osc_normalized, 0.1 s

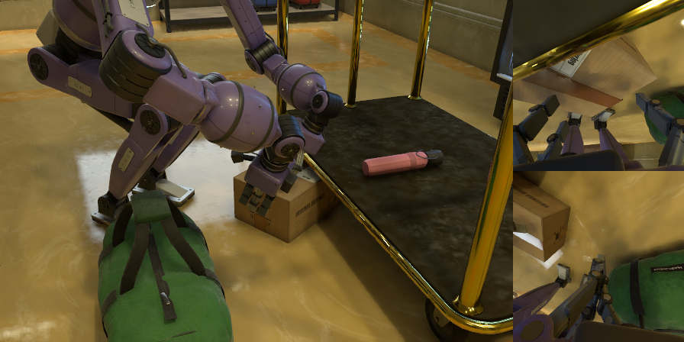R 505 -152 246, -41 18 -89, 3 -98 -21, 0. L 441 134 184, -45 -21 -87, 56 -82 -9, 128. Camera 1001 -1029 878, -43 77 -47, 88 48 -1

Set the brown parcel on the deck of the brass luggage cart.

[0.000, 0.000, 0.000, 0.000, 0.000, 0.000, 1.00, 0.000, 0.000, -0.052, 0.000, 0.000, 0.000, -1.00]
